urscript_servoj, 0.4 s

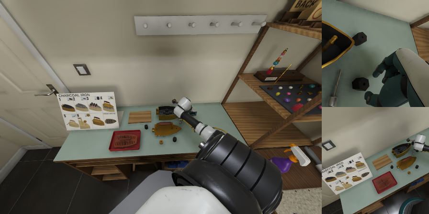R joints 0 41 80 9 -85 77, 321 -596 64, -18 9 -98, 11 -99 -11, 18, tips 15 24 124, 15 70 125, 6 43 74, -10 40 66, -22 39 59. Torso joints 458. Base. Camera 50 -60 761, 53 -46 -72, -66 -75 0
servoj([0.0001, 0.7198, 1.3930, 0.1584, -1.4780, 1.3436])
rq_move(207)
set_thumb([0.015, 0.024, 0.124])
set_index([0.015, 0.070, 0.125])
set_middle([0.006, 0.043, 0.074])
set_ring([-0.010, 0.040, 0.066])
set_little([-0.022, 0.039, 0.059])
set_torso([0.458])
set_base([0.000, 0.000, 0.0000])

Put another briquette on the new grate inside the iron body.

servoj([-0.0006, 0.7177, 1.3892, 0.1559, -1.4752, 1.3446])
rq_move(206)
set_middle([0.006, 0.044, 0.074])
set_little([-0.021, 0.039, 0.059])
set_base([0.000, 0.000, -0.0003])
